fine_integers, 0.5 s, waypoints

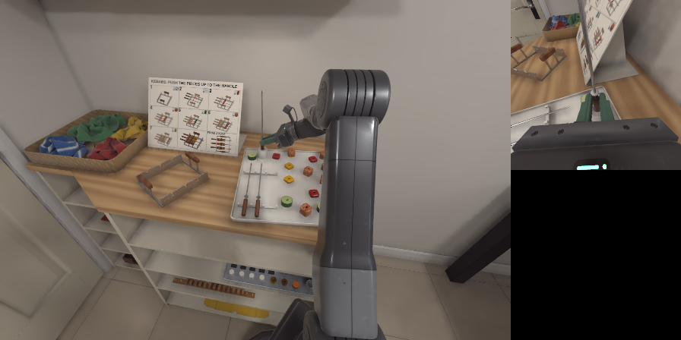R 506 513 205, -27 82 -50, 95 32 1, 13. Base. Head 40 39. Camera -102 56 673, 60 49 -63, 64 -77 0
50565,51333,20452,-12733,-17781,-7435,1268,0,0,0,6906,6812

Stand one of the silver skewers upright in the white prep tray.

50414,51435,19511,-12707,-17754,-7373,45,-7,5,-1,6894,6813
